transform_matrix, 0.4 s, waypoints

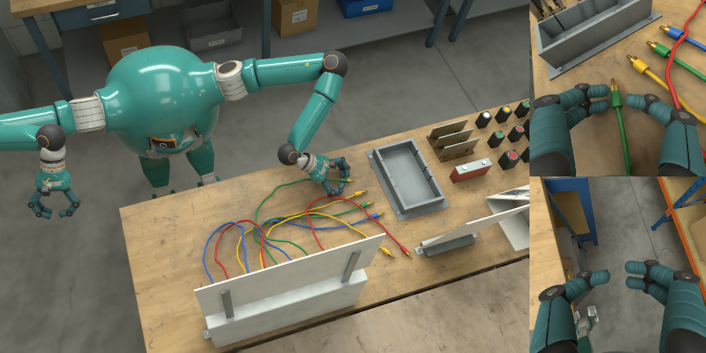R 396 -369 1098, 49 -30 -82, -27 -95 18, 18, tips 0 -18 129, 12 17 131, -12 17 130. L 453 497 910, 33 75 -58, 81 -54 -23, 20, tips 0 19 129, 12 -19 131, -12 -19 131. Base. Camera 1156 -19 2390, -47 16 -87, 31 95 0
right matrix: 0.828 -0.266 0.494 0.396 -0.126 -0.946 -0.298 -0.369 0.547 0.184 -0.817 1.098; gripper: 0.018; thumb: 0.000 -0.018 0.129; index: 0.012 0.017 0.131; middle: -0.012 0.017 0.130
left matrix: 0.487 0.808 0.333 0.453 0.388 -0.542 0.746 0.497 0.782 -0.234 -0.577 0.910; gripper: 0.020; thumb: 0.000 0.019 0.129; index: 0.012 -0.019 0.131; middle: -0.012 -0.019 0.131
base: 0.000 0.000 0.000

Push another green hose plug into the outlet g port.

right matrix: 0.828 -0.266 0.494 0.396 -0.126 -0.946 -0.298 -0.369 0.547 0.185 -0.817 1.099; gripper: 0.019; thumb: 0.000 -0.018 0.130; index: 0.012 0.017 0.130
left matrix: 0.498 0.804 0.326 0.452 0.385 -0.541 0.748 0.498 0.777 -0.247 -0.579 0.909; gripper: 0.008; thumb: 0.000 0.013 0.129; index: 0.012 -0.011 0.131; middle: -0.012 -0.011 0.131
